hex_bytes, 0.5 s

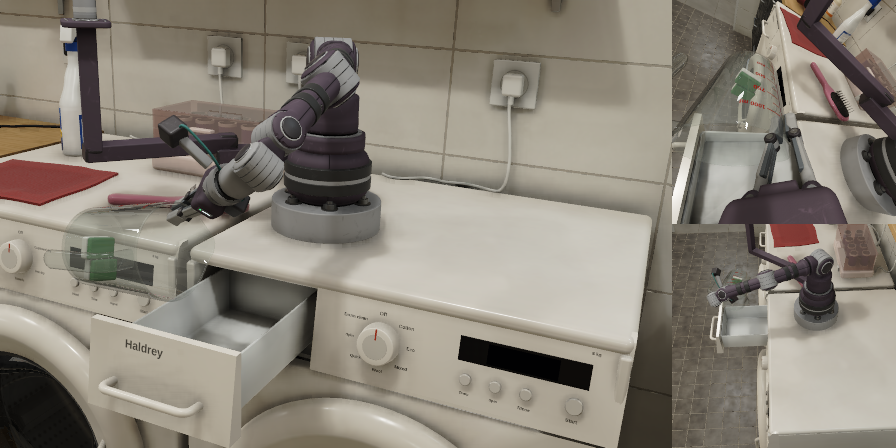R -180 283 877, -57 49 66, 26 -66 71, 4. Camera 371, 1 32 95, 100 -4 0

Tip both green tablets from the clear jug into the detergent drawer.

7777CA7F372AAC5942FED
